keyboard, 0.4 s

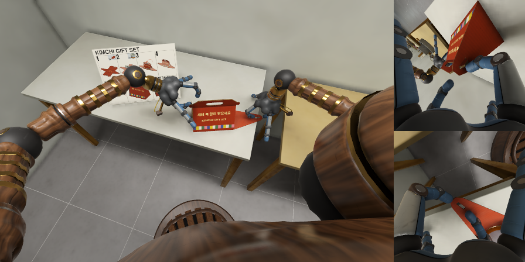R 340 819 550, -9 100 0, -99 -9 -7, 48, tips 0 -34 163, 146 0 157, 0 34 162, -143 0 160. L -11 658 539, 82 57 5, -57 82 -4, 47, tips 0 34 163, 144 0 159, 0 -33 163, -145 0 159. Base. Camera 1622, 0 87 49, 100 0 0

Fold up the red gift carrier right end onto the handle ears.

R> a11 f2 s1 L> s1
